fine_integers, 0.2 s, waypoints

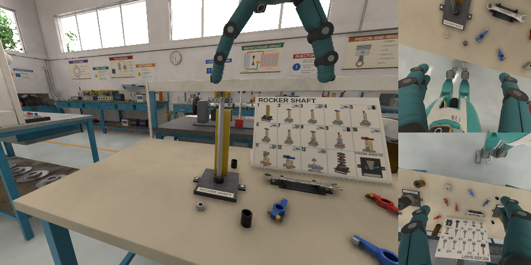R 317 -349 456, 0 0 -100, 0 100 0, 126, tips 0 -75 146, 12 74 147, -12 74 147. L 434 -72 311, 0 0 -100, 0 -100 0, 126, tips 0 75 145, 12 -74 147, -12 -74 147. Base. Head 5 15. Camera 201 8 283, 96 8 -26, 9 -100 0
31702,-34913,45650,4,31414,-25,12610,0,-7490,14558,1151,7363,14674,-1151,7363,14674,43358,-7162,31116,-31410,-2,-5,12610,0,7514,14545,1152,-7404,14656,-1151,-7404,14655,0,0,0,858,2600

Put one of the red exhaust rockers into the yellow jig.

32372,-36863,46150,1850,31020,409,12610,0,-7487,14560,1152,7360,14675,-1151,7360,14675,43324,-7090,31226,-31411,-3,-17,12610,0,7513,14545,1151,-7404,14656,-1152,-7404,14655,0,0,0,850,2599
